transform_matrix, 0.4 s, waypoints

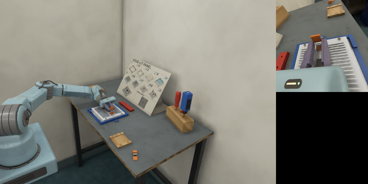R 572 146 854, 1 -98 -19, -100 0 -2, 19. Base. Camera 71 -796 1481, 55 72 -43, 81 -59 4
matrix: -0.023 -1.000 0.006 0.572 -0.189 -0.002 -0.982 0.146 0.982 -0.023 -0.189 0.854; gripper: 0.019
base: 0.000 0.000 0.000

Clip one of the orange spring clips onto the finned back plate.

matrix: -0.022 -1.000 0.005 0.572 -0.182 -0.001 -0.983 0.144 0.983 -0.022 -0.182 0.858; gripper: 0.000
